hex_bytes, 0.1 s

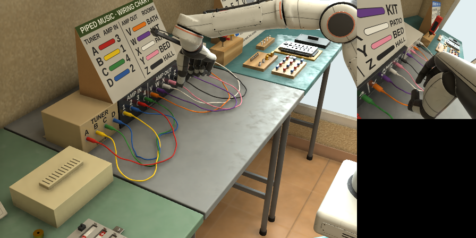R 24 691 1368, -18 98 8, 40 0 92, 8, tips 24 46 155, 25 88 157, 9 62 102, -14 57 88, -30 55 80. Base. Camera 800, 0 52 85, 100 0 0

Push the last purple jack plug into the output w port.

7407D3756819801776F238008008008008008007FE80280E800800800800800800800800800
